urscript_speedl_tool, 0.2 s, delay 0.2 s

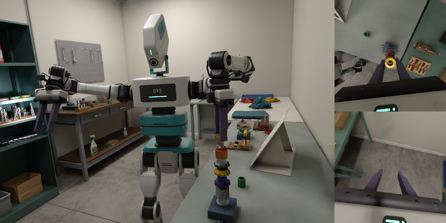R -524 205 871, -16 88 -44, -94 0 35, 56. L 175 242 746, 0 100 -1, 9 -1 -100, 38. Base. Camera 1325, -1 19 98, 100 7 0

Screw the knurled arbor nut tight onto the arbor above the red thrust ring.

speedl(in_tool([0.000, 0.000, 0.000, 0.00, 0.00, 0.00]), a=5) # right
rq_move(143) # right
speedl(in_tool([0.001, -0.002, 0.028, 0.00, 0.00, 0.00]), a=5) # left
rq_move(199) # left
set_base([0.000, 0.000, 0.00])
